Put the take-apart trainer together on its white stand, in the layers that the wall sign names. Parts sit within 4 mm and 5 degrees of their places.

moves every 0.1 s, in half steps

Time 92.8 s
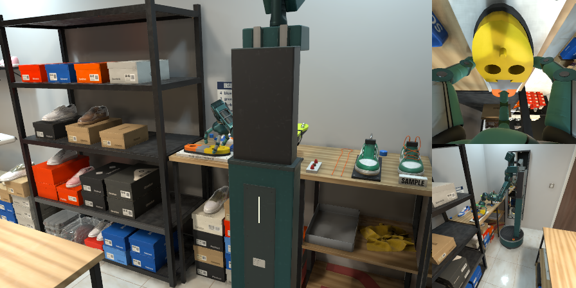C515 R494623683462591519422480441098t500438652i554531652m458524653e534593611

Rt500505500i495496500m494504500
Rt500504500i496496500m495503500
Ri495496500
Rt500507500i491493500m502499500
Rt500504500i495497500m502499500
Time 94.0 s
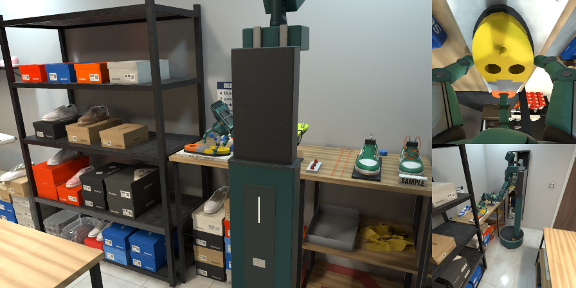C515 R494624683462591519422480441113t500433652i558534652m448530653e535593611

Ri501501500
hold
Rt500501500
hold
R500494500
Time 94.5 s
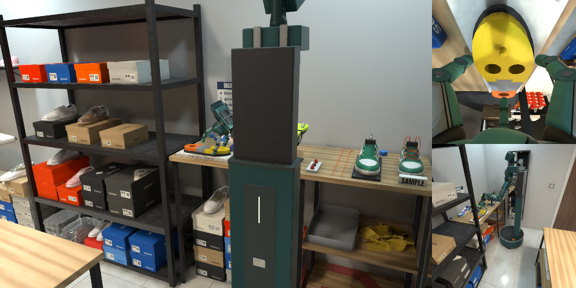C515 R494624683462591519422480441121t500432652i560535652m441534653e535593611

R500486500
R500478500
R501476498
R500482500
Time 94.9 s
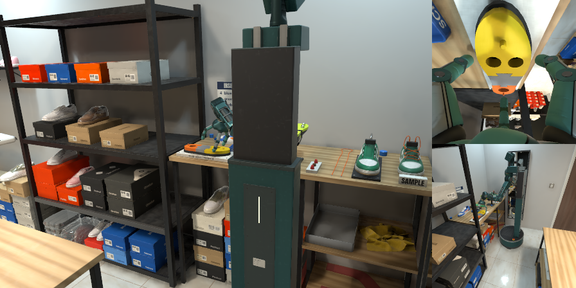C515 R494619683462591519422480441120t500432652i560535652m441534653e534592612

R500492500
hold
hold
R509490504t500503500i496498501m502499500
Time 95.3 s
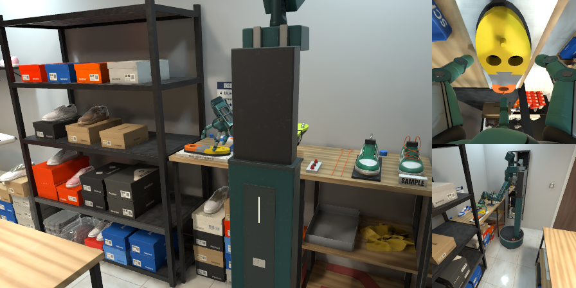C515 R494619683463591519422480441120t500432652i560535652m441534653e534591612

R522476509503504499500t500508500i491495501m507496500
R549466519508510497500t500511500i489493500m510494500
R574462526508514495500t500509500i490494500m510494500
R589462530509516493500t500506500i490494500m510494500
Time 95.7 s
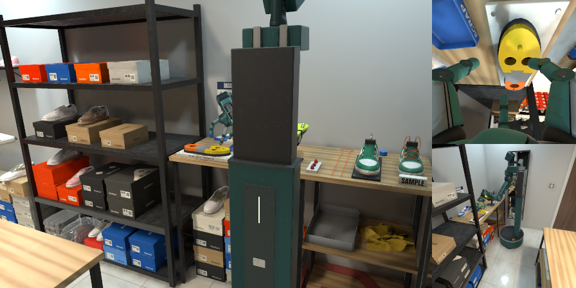C515 R506611688467591526417485447096t500443652i548528652m451528653e536591614

R595462532510516491500t500504500i489494500m510494500
R597464531508518490500t500505500i490494500m510494500
R597466531508518490500t500507500i490494500m510494500
R595466532509518488500t500509500i496497500m509495500
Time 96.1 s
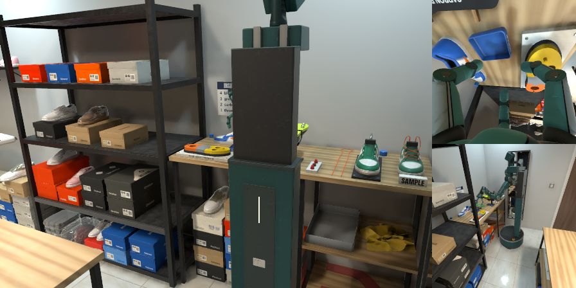C515 R528603695477591536410494458073t500450652i536521653m463521653e543591618

R595466532507518488500t500512500i496497500m505497500
R597464533505516487500t500512500i496498500m504498500
R597464531503514486500t500502500i494497499m505497499
R597464531503514486500t500501500i498499500m501499500
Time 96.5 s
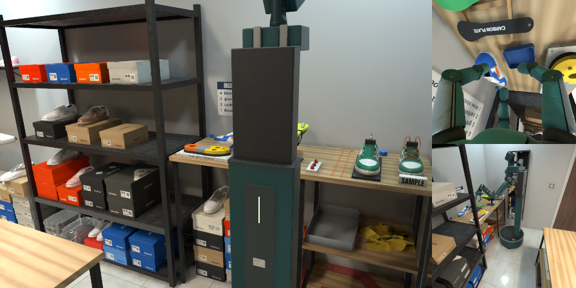C515 R550595702491591541405504468058t500460652i531518652m469518652e549587624

R598466529503516486500t500502500i498499500m502499500
R599466527503516486500t500507499i495497499m506497499
R600468523501514487500t500501500i501500500m499500500
R602470520501514487500t500501500
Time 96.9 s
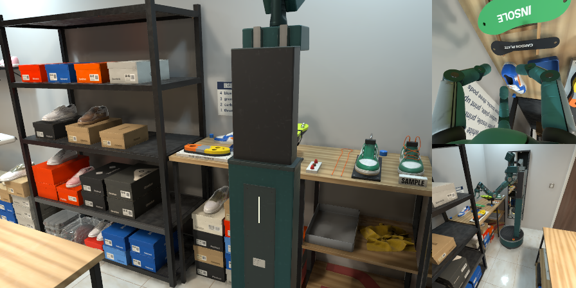C515 R572588708504591542403514479053t500464652i530517652m471517652e556583630

R603472516501514487500
R605474512501512487500
R604476508501512487500
R606478504499512487500
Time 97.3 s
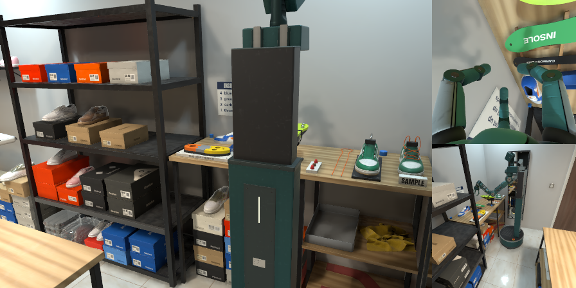C515 R595583710516590541403523488056t500464652i532518652m469518652e565578634

R608482498499512487500
R605486493498510489500
R605486489496510488500
R605488482494508487500
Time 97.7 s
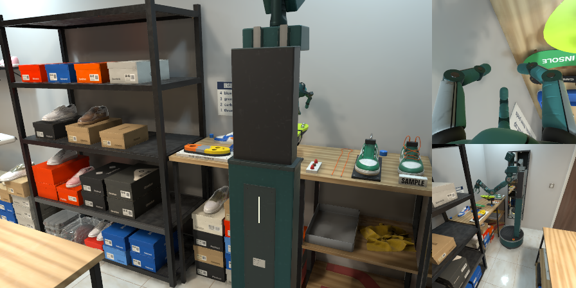C515 R619579708527589536405531495056t500464652i532518652m469518652e575575635

R605492478494506487500
R603494471492506486500
R603496466490506488500
R602498464488504487500
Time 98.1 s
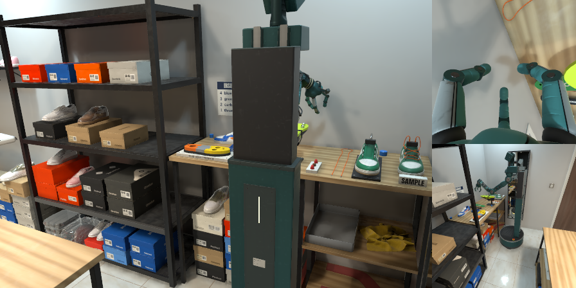C515 R642578701537588529408539496056t500464652i532518652m469518652e585573634

R600500461488502487500
R597502458485502488500
R596502455485504490500
R597502454485504490500
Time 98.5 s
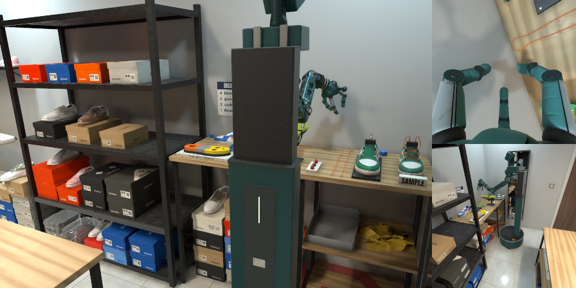C515 R664579691544588518412546493056t500464652i532518652m469518652e595572631

R598504452485502490500
R598504452486502492500
R598502452488504493500
R596502451490506494500
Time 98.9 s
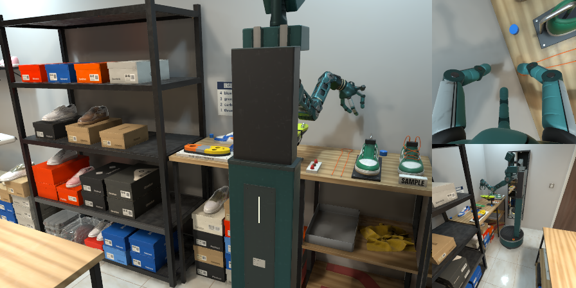C515 R686579680549587507414550490056t500464652i532518652m469518652e605568627

R596504451492508493500
R597504454496508494500
R596502457498506493500
R592500460501506492500
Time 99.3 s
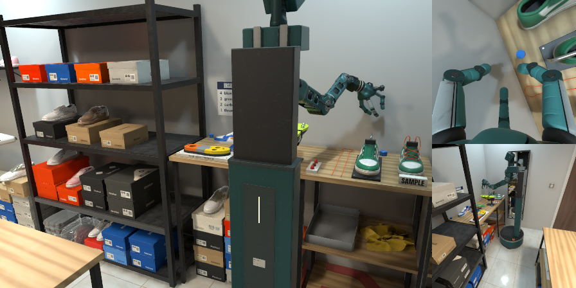C515 R707580670553585502416553493056t500464652i532518652m469518652e616561623

R582500465504506491500
R561500476505504493500
R535502486504502495500
R515500495
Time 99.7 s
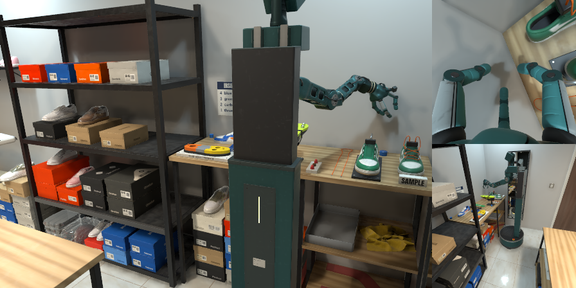C515 R719580665557582502418557496056t500464652i532518652m469518652e622555620

hold
R500498500
hold
R500500500
R500506500e500504500
